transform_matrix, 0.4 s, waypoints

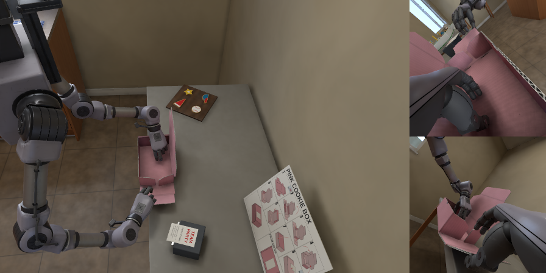R 284 -262 73, 47 45 -76, 55 52 65, 52, tips 15 13 124, 24 80 125, 5 80 125, -11 40 66, -27 37 60. L 436 -20 18, 9 -4 -100, 20 98 -2, 41, tips 15 -19 124, 23 -75 125, 5 -75 125, -11 -40 67, -27 -38 60. Base. Camera 121 -887 1252, 37 54 -76, 87 -48 8
right matrix: -0.691 0.551 0.469 0.284 0.723 0.524 0.450 -0.262 0.002 0.650 -0.760 0.073; gripper: 0.052; thumb: 0.015 0.013 0.124; index: 0.024 0.080 0.125; middle: 0.005 0.080 0.125; ring: -0.011 0.040 0.066; little: -0.027 0.037 0.060
left matrix: -0.976 0.201 0.089 0.436 0.198 0.979 -0.036 -0.020 -0.095 -0.018 -0.995 0.018; gripper: 0.041; thumb: 0.015 -0.019 0.124; index: 0.023 -0.075 0.125; middle: 0.005 -0.075 0.125; ring: -0.011 -0.040 0.067; little: -0.027 -0.038 0.060
base: 0.000 0.000 0.000

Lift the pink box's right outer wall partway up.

right matrix: -0.760 0.512 0.400 0.303 0.650 0.597 0.471 -0.227 0.003 0.618 -0.786 0.133; thumb: 0.016 0.013 0.124; index: 0.024 0.080 0.124; middle: 0.005 0.080 0.126; ring: -0.011 0.040 0.067; little: -0.027 0.038 0.060
left matrix: -0.976 0.202 0.079 0.430 0.199 0.979 -0.048 -0.018 -0.087 -0.031 -0.996 0.006; gripper: 0.046; thumb: 0.018 -0.015 0.125; little: -0.027 -0.038 0.059
